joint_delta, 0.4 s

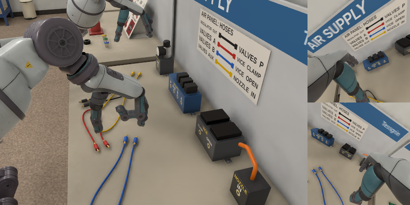R joints 37 102 22 108 94 -77 31, 627 -525 292, -3 4 -100, 99 -13 -4, 57, tips 22 2 153, 21 105 154, 8 55 94. L joints 118 11 -41 88 39 -115 45, 832 -13 312, 0 0 -100, -100 0 0, 119, tips 21 14 152, 30 -130 154, 6 -130 154. Torso joints 305. Base. Camera 515 -1001 678, 31 76 -56, 92 -38 -1

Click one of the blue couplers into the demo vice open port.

R411546483566456592681476t501517487i503483481m500500500 B500500500
